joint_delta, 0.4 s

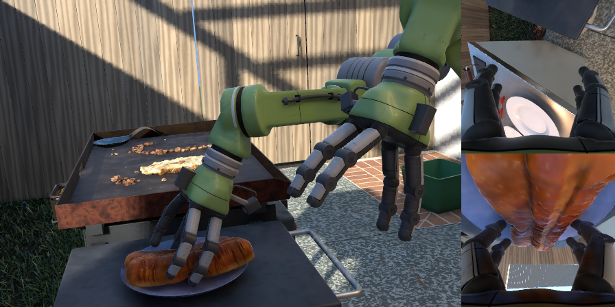R joints -29 35 32 29 10 -76 -47, 716 107 875, 54 9 -84, -17 99 0, 102, tips 19 -59 147, 18 59 146, -18 59 147, -18 -59 147. L joints 16 -31 81 82 46 -128 48, 509 317 999, 48 13 -87, -82 -27 -50, 126, tips 18 74 147, 18 -74 147, -18 -74 147, -18 74 147. Torso joints 677. Camera 726 837 1212, -15 -96 -24, -98 17 -8

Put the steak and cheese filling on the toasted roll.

R502497502502501499498501t500500500i500501500m500501500r500499500
